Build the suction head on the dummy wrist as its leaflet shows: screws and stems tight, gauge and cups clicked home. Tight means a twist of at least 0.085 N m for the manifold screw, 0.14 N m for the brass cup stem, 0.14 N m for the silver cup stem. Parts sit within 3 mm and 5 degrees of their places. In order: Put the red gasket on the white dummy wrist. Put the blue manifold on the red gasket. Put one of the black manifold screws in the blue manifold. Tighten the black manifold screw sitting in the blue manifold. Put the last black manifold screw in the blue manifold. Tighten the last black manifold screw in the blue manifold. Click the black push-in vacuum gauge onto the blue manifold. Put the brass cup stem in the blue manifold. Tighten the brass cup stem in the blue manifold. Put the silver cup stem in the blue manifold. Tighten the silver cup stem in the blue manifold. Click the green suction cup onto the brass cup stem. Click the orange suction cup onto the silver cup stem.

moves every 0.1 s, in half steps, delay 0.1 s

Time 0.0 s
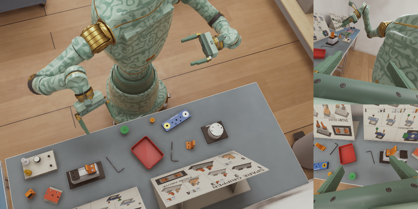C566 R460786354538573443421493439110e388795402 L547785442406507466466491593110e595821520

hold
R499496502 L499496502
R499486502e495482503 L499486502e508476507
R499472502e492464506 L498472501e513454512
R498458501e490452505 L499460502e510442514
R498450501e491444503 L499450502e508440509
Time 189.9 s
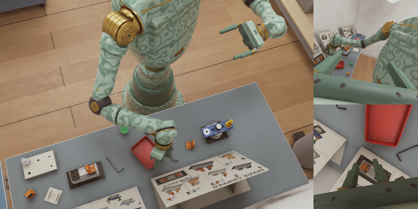C566 R517821323493591459545539580035e455781376 L581745426408507460460491591110e627771513

R496500499499498502500
hold
hold
B500500499
B501502492
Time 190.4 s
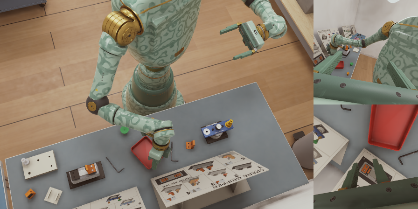C566 R516821323493591459543540581035e455780376 L581745426408507460460491591110e627771513

B503505478
B505509462
B507512448
B508514438
B509516432
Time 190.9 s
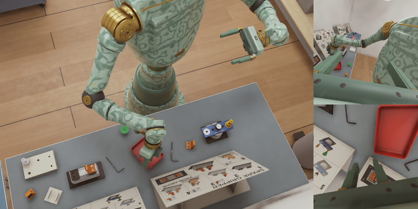C566 R502821325488591460553540574035e446780387 L580745419404507473472491596110e637771497

B510516430
B509515432
B508514438
B507512448
B505509462
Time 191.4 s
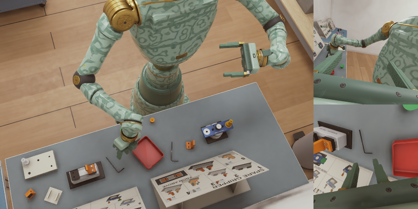C566 R475821334478591464570540559035e437780407 L573745406400507497496491599110e648771469

B503505478
hold
hold
hold
hold
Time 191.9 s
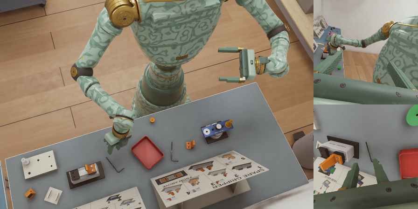C566 R469821337476591465573540555035e436780411 L571745404400507502502491600110e649771464

hold
R494482498499498502503
R485462493501494504500
R460448479503482511500
R433446467507470519500
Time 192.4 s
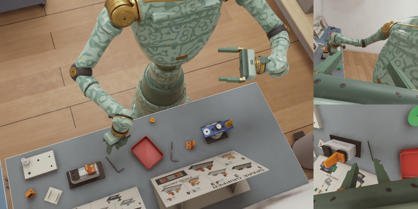C566 R468817337476591465571541557038e435779410 L572745404400507502501491600110e649771464

R412458460509460524500
R400470459511456526500
R392480463512454531500
R388488468512454531500
R387496474513454531500
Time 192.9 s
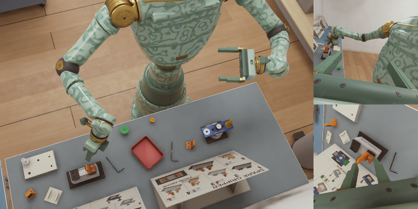C566 R445807327469587463536547580038e423765408 L572745404400507502501491600110e649771464

R385502479513454531500
R385508486515454532500
R385510492515456532500
R385512498515458532500
R386516503518460531500
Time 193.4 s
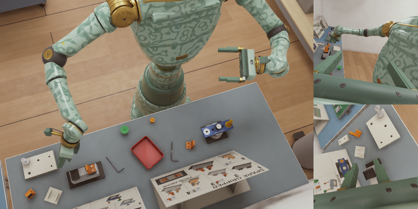C566 R411808321459582459482537591038e412750412 L572745404400507502501491600110e649771464

R389522508518460531500
R389526514518462531500
R394532518517466528500
R402538518515470526500
R421542518514474521500
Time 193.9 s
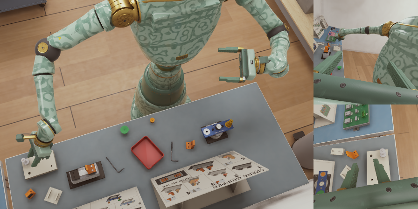C566 R385814322453577457447515584038e409746414 L572745404400507502501491600110e649771464

R443540516510482516500
R467536511505490510500
R488528507503496505500
R499516504501498502500
R499506502
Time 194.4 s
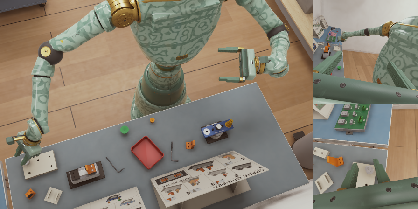C566 R371823325449574456435501576038e411751414 L572745404400507502501491600110e649771464

hold
hold
R502512501
R502526501
R502538501
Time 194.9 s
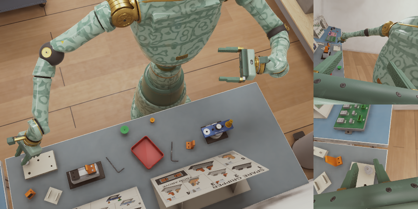C566 R371825326449574455434501576038e412752414 L572745404400507502501491600110e649771464

R501544502
R501544502
R501538502
R502528501
R500518500
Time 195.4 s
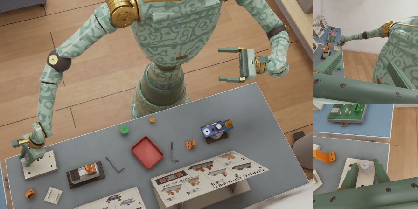C566 R371837326449574456435501576038e418762411 L572745404400507502501491600110e649771464

hold
hold
hold
hold
R500500500500500500463
hold
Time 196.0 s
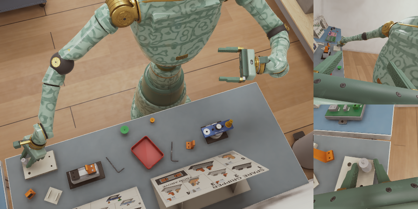C566 R371838326449574456435501576038e419763410 L572745404400507502501491600110e649771464

hold
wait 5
R499498502
hold
hold
hold
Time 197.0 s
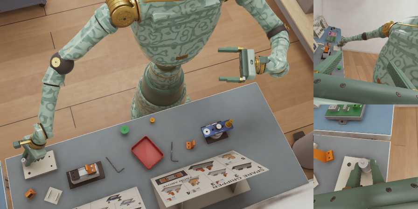C566 R371838326449574456435501576023e419763410 L572745404400507502501491600110e649771464

R500486500
R502474501
R512462502502496499500
R530456505505492497500
R563458507509484497500
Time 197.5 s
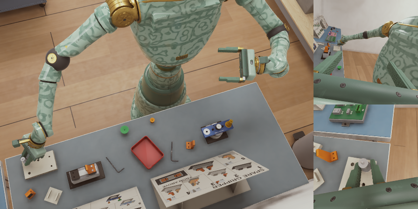C566 R373832326450574455433500574023e416759412 L572745404400507502501491600110e649771464

R593466510514476496500e469448520
R609476512516470495500e477454514
R615482514516468495500
R615488514514468494500
R614492516514468494500
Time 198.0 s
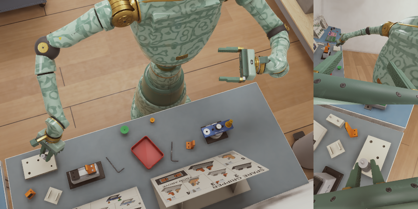C566 R399825329463581454417494556023e408746416 L572745404400507502501491600110e649771464

R616494517514466494500
R617494515512466493500
R619494515511466493500
R618496517510466495500
R616496517508466494500
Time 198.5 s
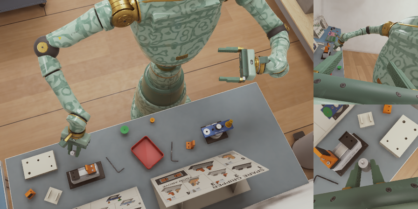C566 R430824333481587455404493528023e408745415 L572745404400507502501491600110e649771464

R616496517506466494500
R616496519506466494500
R616494519506466494500
R616494519504466495500e526546489
R615494521502466494500e531550488
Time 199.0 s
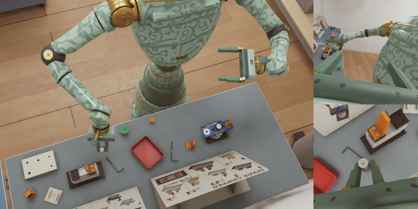C566 R461823338499590457400497496023e413753413 L572745404400507502501491600110e649771464

R613494520502466494500e534548485
R615494521502466492500e539544483
R614494522500466492500e543542482
R614492522498466493500e546542481
R614492524496466493500e550542480
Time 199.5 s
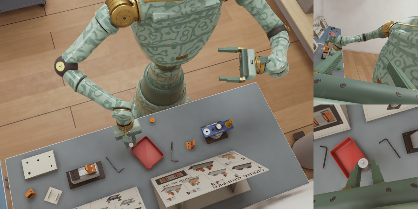C566 R491822344517591461406502465023e423766409 L572745404400507502501491600110e649771464

R614492524496466493500e554538481
R614492524496466493500e556536480
R612492524496466493500e560534481
R612492524494468492500
R613492526493468489500
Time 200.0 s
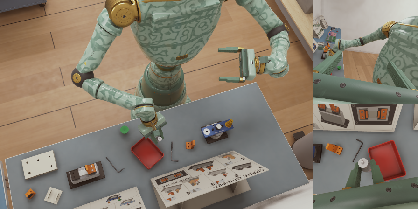C566 R522820350534588466422506437023e438776403 L572745404400507502501491600110e649771464

R613492528491468489500
R611492528490466491500
R611494528490466491500e570524490
R611496528488468490500
R609498527488470490500
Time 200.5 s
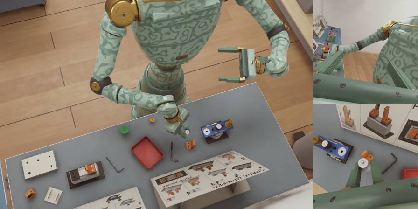C566 R552819357550582472446505416023e456783399 L572745404400507502501491600110e649771464

R601500527489472488500
R583508523488476490500
R564514517490482493500e543512509
R541518510495490494500
R519518506497494497500
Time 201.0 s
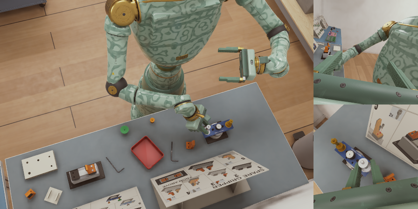C566 R576821363562575477466499406023e474786399 L572745404400507502501491600110e649771464

R505512504
hold
hold
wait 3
R499500498
hold
